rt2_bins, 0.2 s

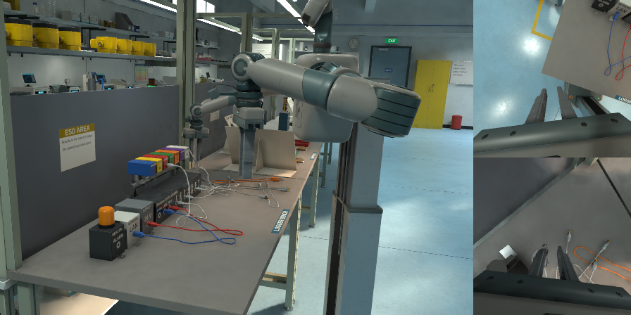R 537 -655 930, 4 -7 -100, -89 -46 0, 27. L 333 496 1149, 0 0 -100, 20 -98 0, 27. Base. Camera 392 1532 1405, -3 -98 -21, -100 3 4

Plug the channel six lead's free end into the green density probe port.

0 129 132 127 152 140 114 202 128 128 128 128 128 128 202 128 128 128
